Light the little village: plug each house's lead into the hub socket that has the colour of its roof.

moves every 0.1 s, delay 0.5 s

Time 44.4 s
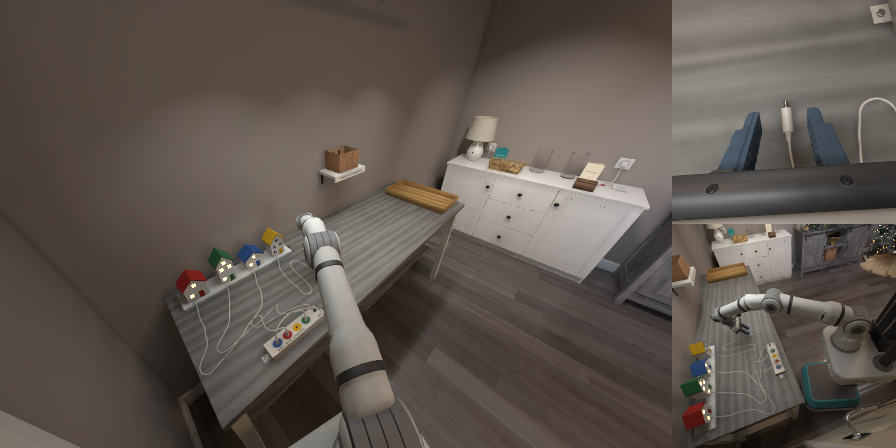C533 R487681433536584459424500435040e491601373

R500514499500500499500
R500508500
R500504500
hold
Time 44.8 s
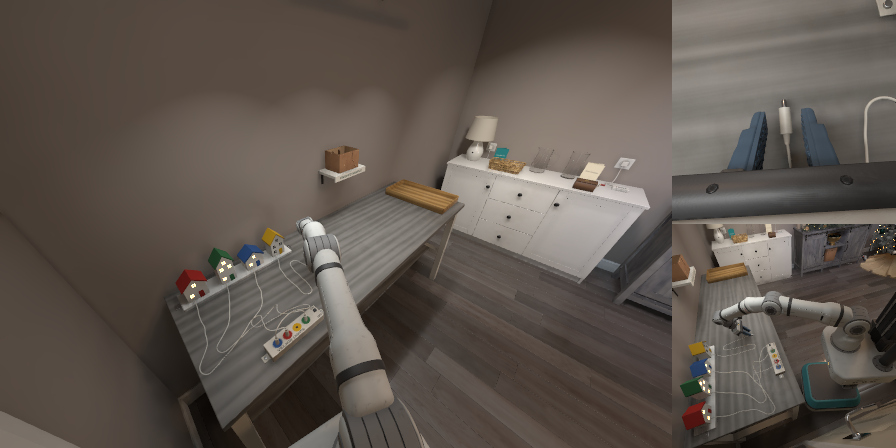C533 R487688432537582457424500435021e490607374

R500501500500500500481
hold
hold
hold
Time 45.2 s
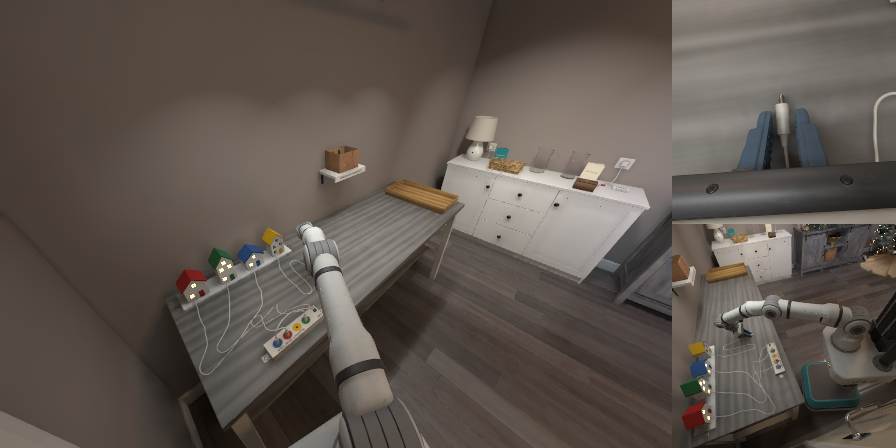C533 R487692432538582457424500435019e490610375

hold
hold
R501500500
hold
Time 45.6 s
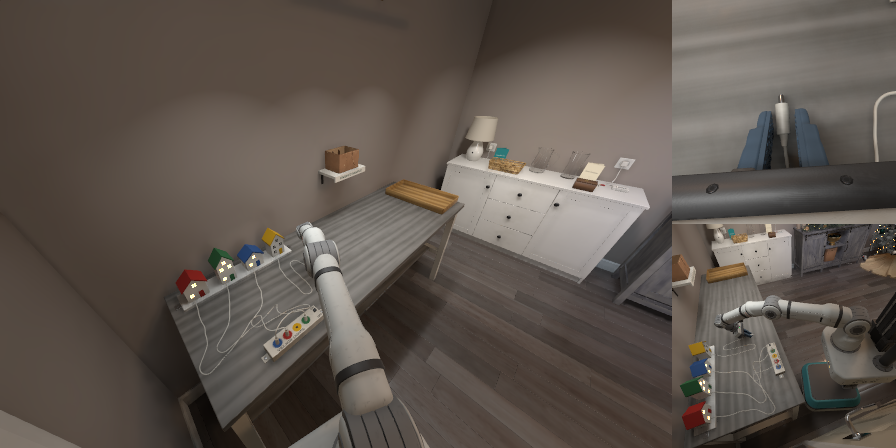C533 R487692432537582457424500435012e490611375

hold
R499488497503497500500
R496475493505494500500
R491462485509490500500
R487461477511487500500
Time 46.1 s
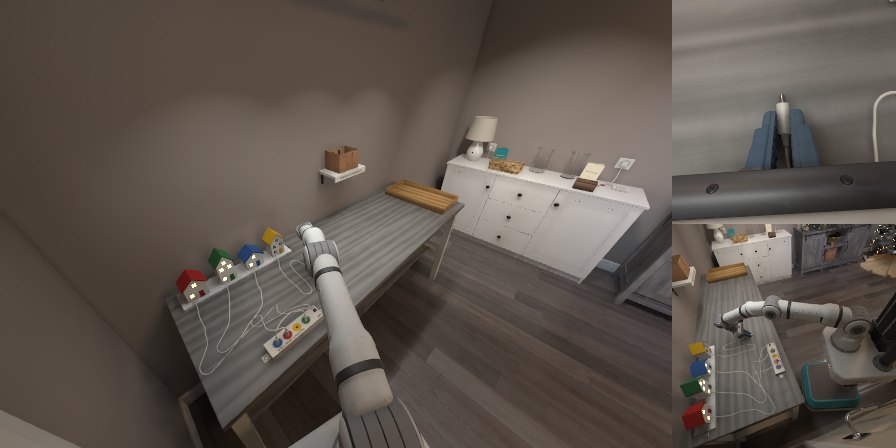C533 R487692432538582457424500435011e490610375

R485463472512484501500
R485468470512484502500
R485473470512484504500
R485477470511485505500
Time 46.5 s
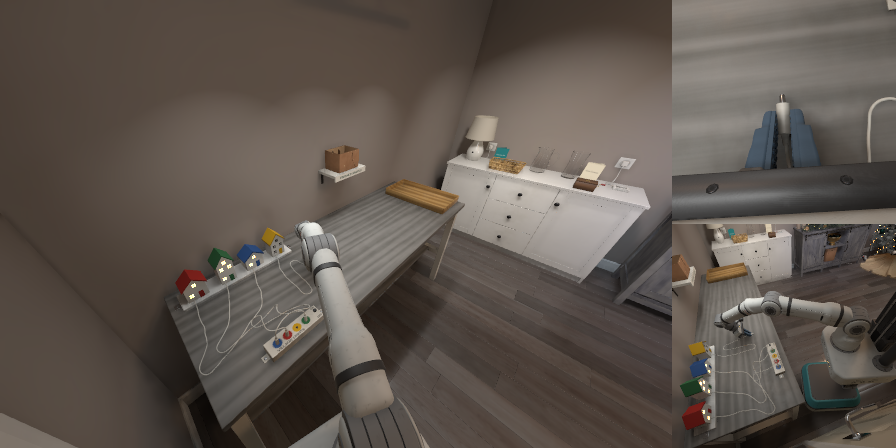C533 R486686430540584463428504431011e488594371

R486480470511485506500
R487482472511485507500
R487483473510485509500
R487485473510486510500
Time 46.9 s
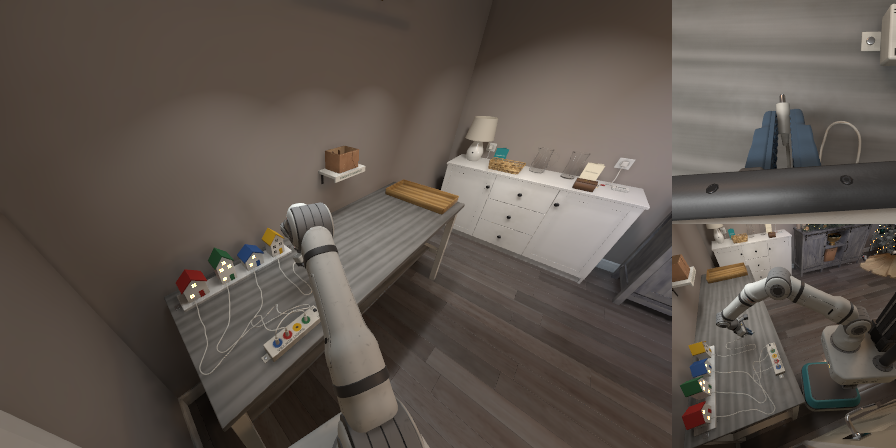C533 R480672419544589488444516419011e484564354

R488487474510487511500
R489489474509487512500
R490490475509487513500
R490492475508487514500
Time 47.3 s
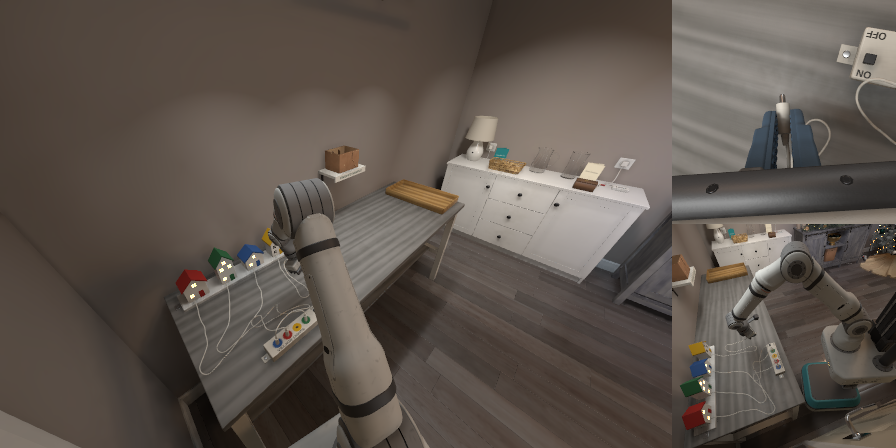C533 R474664407535593512461526412011e486546337

R490493475507488515500
R491495476506489516500
R492497476506490517500
R493499477505491517500
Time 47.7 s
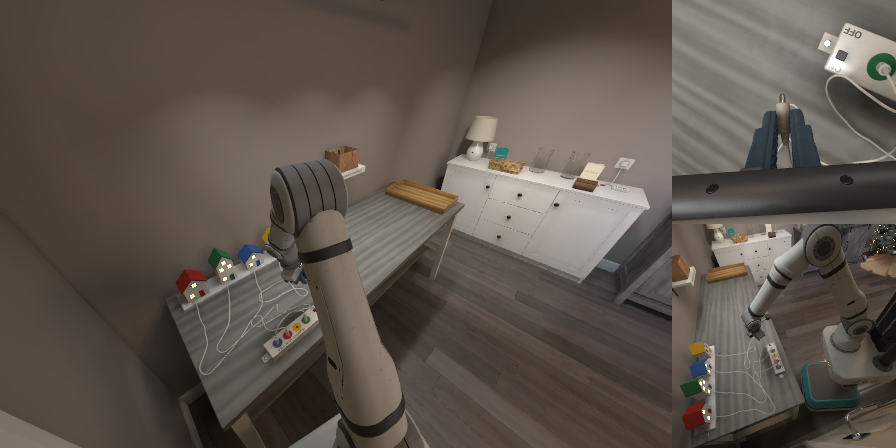C533 R470659397517594530473534410011e492535322

R493502478503492518500
R494505479501493519500
R495509480499494520500
R497511482497495520500
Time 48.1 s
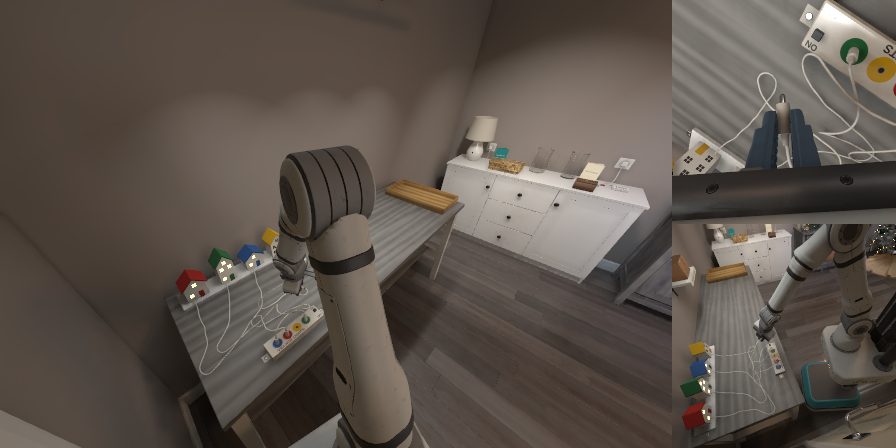C533 R466656387491591541480539410011e499529312

R498513484495497520500
R499515487494499520500
R501519489492500519500
R502522492491501519500
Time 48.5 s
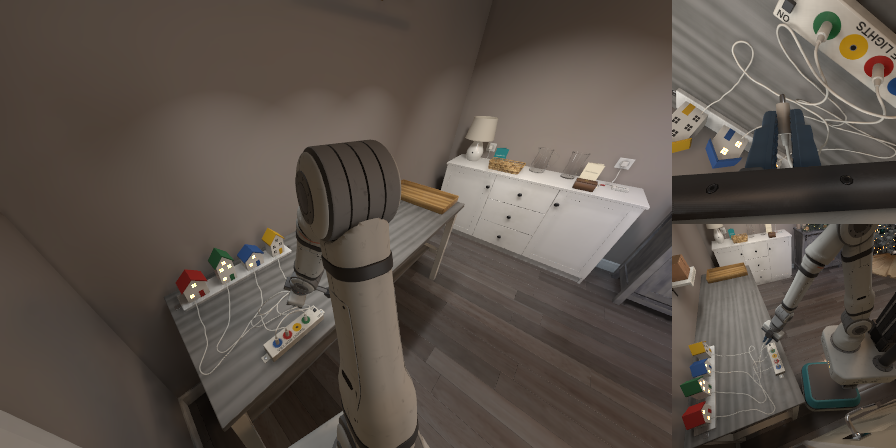C533 R463657378464583542480538409011e503528312

R502525494490502518500
R502527496491503516500
R502525497492503512500
R502520498494502509500
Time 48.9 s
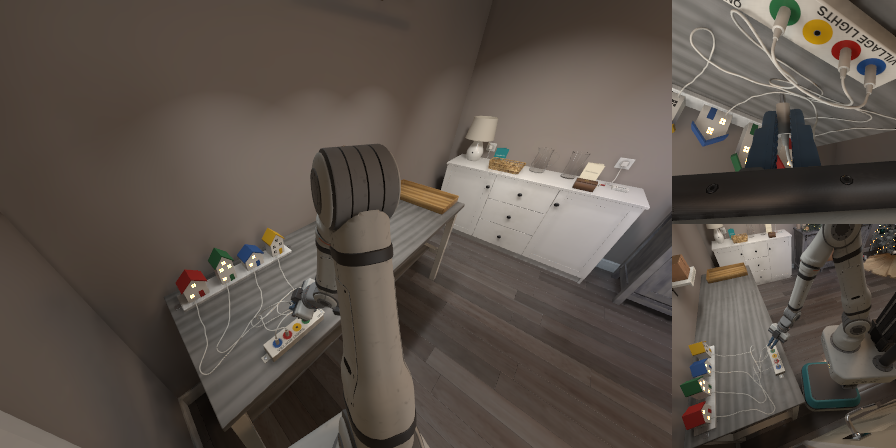C533 R463662372441572536474525407011e506533325

R501511499
hold
R500500500500500500500
hold
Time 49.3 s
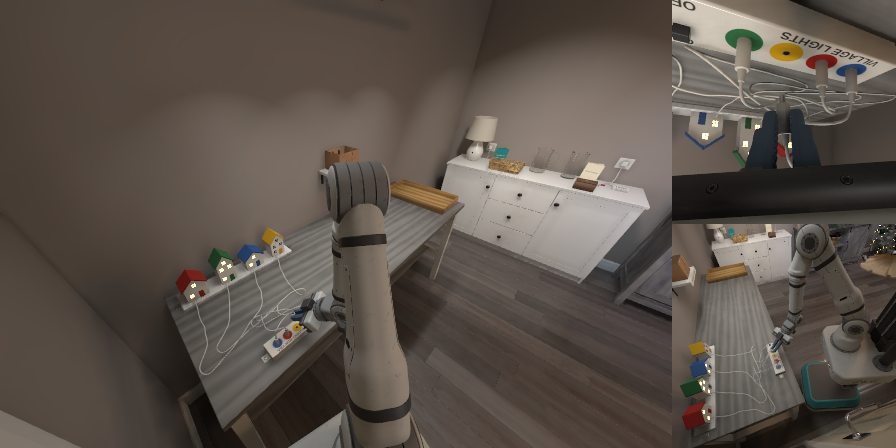C533 R464673370426560529468506406011e510547345

hold
hold
R500504500500500499500
R501508501
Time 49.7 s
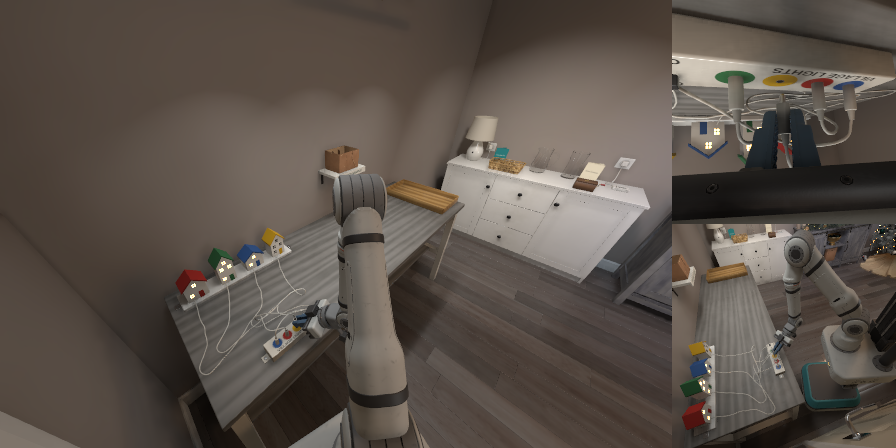C533 R464677370423557528466500406011e511551350

R501509501
R501508501
R500508500
R500509500
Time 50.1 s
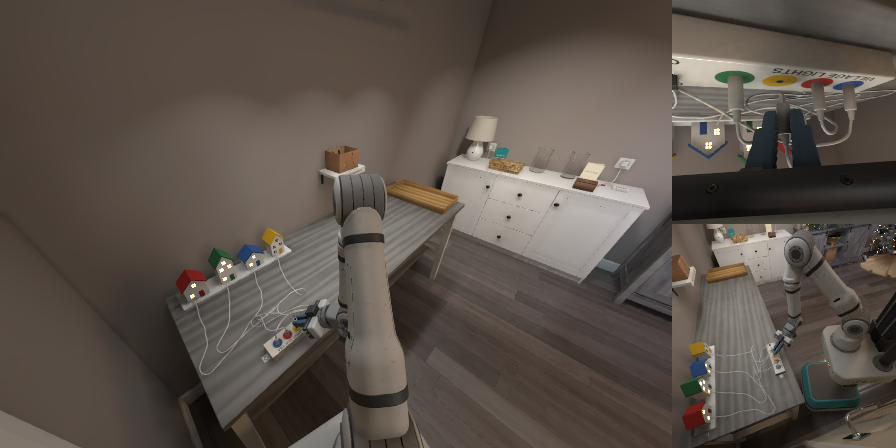C533 R464677370423557528466500406011e511552350

R500511500
R500513500
R499511500499500498500
hold
